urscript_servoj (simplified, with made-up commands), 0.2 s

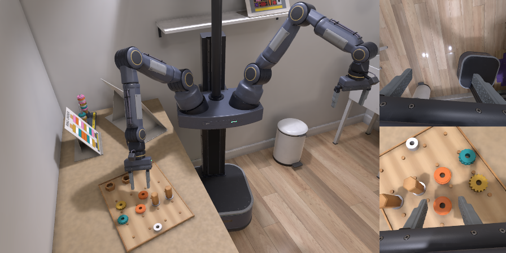R joints 36 41 3 103 -8 1 149, 513 -416 873, 50 -1 -87, -2 -100 0, 56. L joints 31 13 -2 83 -17 73 -29, 388 498 1120, 0 0 -100, 0 -100 0, 110. Torso joints 588. Base. Camera 1332 -228 1730, -82 4 -57, 8 100 -5
right: servoj([0.6224, 0.7115, 0.0496, 1.7902, -0.1416, 0.0164, 2.6076])
right: rq_move(126)
left: servoj([0.5361, 0.2297, -0.0407, 1.4535, -0.2950, 1.2762, -0.5147])
left: rq_move(0)
set_torso([0.588])
set_base([0.000, 0.000, 0.0000])

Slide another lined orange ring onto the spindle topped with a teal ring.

right: servoj([0.6291, 0.7282, 0.0583, 1.7854, -0.1452, 0.0083, 2.5976])
